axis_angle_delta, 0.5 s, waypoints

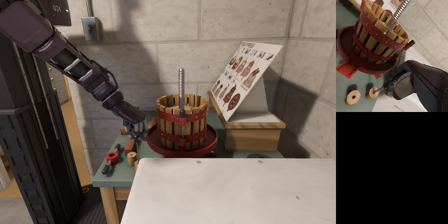R 397 -231 138, 0 -1 -100, 100 -10 0, 14, tips 12 25 105, 20 51 106, 5 51 106, -8 34 55, -18 33 50. Base. Camera 523 -737 423, -5 92 -38, 100 4 -3

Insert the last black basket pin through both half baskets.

position: 0.0 0.0 0.8; gripper: 0.0; thumb: 0.1 1.2 -0.3; index: -0.1 -0.5 -0.1; middle: 0.0 -0.5 -0.2; ring: 0.0 0.0 -0.3; little: 0.0 0.0 -0.2
base: 0.0 0.0 0.0
